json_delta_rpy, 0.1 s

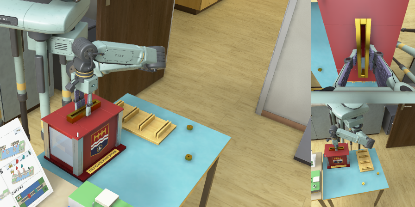R 338 -332 975, 0 0 -100, -90 45 0, 29. Base. Camera 675 -1481 1795, -5 84 -54, 99 13 11

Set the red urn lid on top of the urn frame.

{"arm": {"grip": 0.38}}
